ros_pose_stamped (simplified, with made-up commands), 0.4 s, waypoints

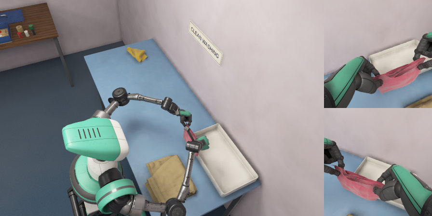R 603 -72 1043, 0 41 -91, 100 0 0, 0, tips 15 41 123, 17 55 125, 6 45 63, -10 43 56, -22 42 51. L 607 62 1043, 0 -41 -91, -100 0 0, 0, tips 15 -40 123, 17 -54 124, 7 -45 63, -10 -43 56, -22 -42 51. Base. Camera 49 -670 2320, 29 56 -77, 90 -43 2
right_pose: {position: {x: 0.6026, y: -0.0715, z: 1.0429}, orientation: {x: -0.692, y: -0.691, z: -0.149, w: 0.147}}
right_gripper: {position: 0.0000}
right_thumb: {thumb_x: 0.0153, thumb_y: 0.0406, thumb_z: 0.1235}
right_index: {index_x: 0.0166, index_y: 0.0547, index_z: 0.1250}
right_middle: {middle_x: 0.0062, middle_y: 0.0448, middle_z: 0.0627}
right_ring: {ring_x: -0.0105, ring_y: 0.0427, ring_z: 0.0560}
right_little: {little_x: -0.0219, little_y: 0.0415, little_z: 0.0511}
left_pose: {position: {x: 0.6066, y: 0.0617, z: 1.0425}, orientation: {x: 0.693, y: -0.690, z: 0.147, w: 0.147}}
left_gripper: {position: 0.0000}
left_thumb: {thumb_x: 0.0148, thumb_y: -0.0395, thumb_z: 0.1235}
left_index: {index_x: 0.0165, index_y: -0.0538, index_z: 0.1240}
left_middle: {middle_x: 0.0066, middle_y: -0.0449, middle_z: 0.0627}
left_ring: {ring_x: -0.0104, ring_y: -0.0426, ring_z: 0.0557}
left_little: {little_x: -0.0220, little_y: -0.0420, little_z: 0.0509}
base: {forward: 0.0000, left: 0.0000, turn_left: 0.000}

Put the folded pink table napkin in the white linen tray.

right_pose: {position: {x: 0.6021, y: -0.0701, z: 1.0433}, orientation: {x: -0.692, y: -0.691, z: -0.148, w: 0.146}}
right_thumb: {thumb_x: 0.0194, thumb_y: 0.0724, thumb_z: 0.1066}
right_index: {index_x: 0.0226, index_y: 0.0230, index_z: 0.1069}
right_middle: {middle_x: 0.0062, middle_y: 0.0448, middle_z: 0.0629}
right_ring: {ring_x: -0.0106, ring_y: 0.0423, ring_z: 0.0562}
right_little: {little_x: -0.0213, little_y: 0.0408, little_z: 0.0513}
left_pose: {position: {x: 0.6061, y: 0.0631, z: 1.0427}, orientation: {x: 0.693, y: -0.690, z: 0.147, w: 0.148}}
left_thumb: {thumb_x: 0.0194, thumb_y: -0.0714, thumb_z: 0.1068}
left_index: {index_x: 0.0225, index_y: -0.0255, index_z: 0.1082}
left_middle: {middle_x: 0.0066, middle_y: -0.0450, middle_z: 0.0627}
left_ring: {ring_x: -0.0107, ring_y: -0.0425, ring_z: 0.0558}
left_little: {little_x: -0.0215, little_y: -0.0419, little_z: 0.0509}
base: {forward: 0.0233, left: -0.0494, turn_left: -0.001}
